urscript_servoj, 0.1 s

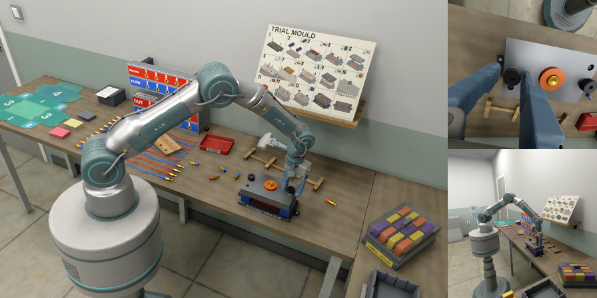R joints 34 53 80 5 50 -45, 566 -348 119, -1 9 -100, -13 99 9, 41. Torso joints 307. Camera -377 -811 1059, 62 51 -60, 65 -76 2
servoj([0.6017, 0.9233, 1.3999, 0.0873, 0.8733, -0.7906])
rq_move(139)
set_torso([0.307])

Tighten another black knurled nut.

servoj([0.5984, 0.9263, 1.3923, 0.0338, 0.9033, -1.2699])
